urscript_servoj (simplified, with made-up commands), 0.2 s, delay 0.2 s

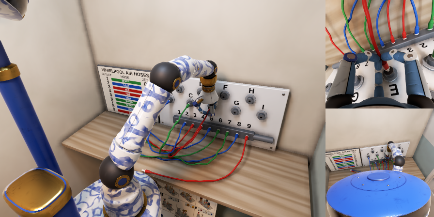R joints 30 33 25 80 -13 62 -44, 600 -121 1075, 14 1 -99, 76 64 11, 3, tips 0 -9 133, 12 6 134, -7 0 132. Torso joints 580. Base. Camera -284 -413 1655, 73 46 -50, 49 -87 -7
servoj([0.5268, 0.5844, 0.4362, 1.3946, -0.2273, 1.0830, -0.7730])
rq_move(250)
set_thumb([0.000, -0.009, 0.133])
set_index([0.012, 0.006, 0.134])
set_middle([-0.007, 0.000, 0.132])
set_torso([0.580])
set_base([0.000, 0.000, 0.0000])

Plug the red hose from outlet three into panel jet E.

servoj([0.5143, 0.6033, 0.4327, 1.3631, -0.2327, 1.0932, -0.7679])
rq_move(255)
set_thumb([0.000, 0.006, 0.121])
set_index([-0.010, -0.006, 0.115])
set_middle([0.013, -0.007, 0.115])
